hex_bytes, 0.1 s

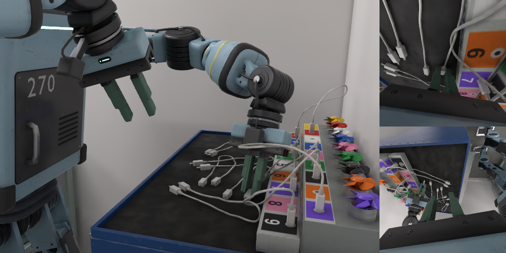R -82 112 569, 32 87 38, -95 27 17, 30. L 122 287 664, -20 93 -30, 83 0 -56, 11. Base. Camera 310, 0 24 97, 100 0 0

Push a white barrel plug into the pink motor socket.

800800800800800800BA27B07DB759800800800FFF800800800
